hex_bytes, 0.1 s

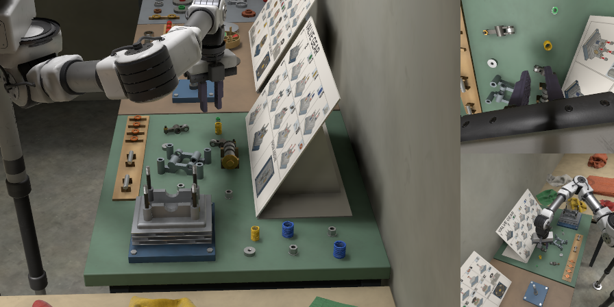R -53 796 1552, 0 100 0, 91 0 42, 25. Base. Camera 890, -1 51 86, 100 1 0

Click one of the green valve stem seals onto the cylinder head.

8D68698488058028D0C69800800800
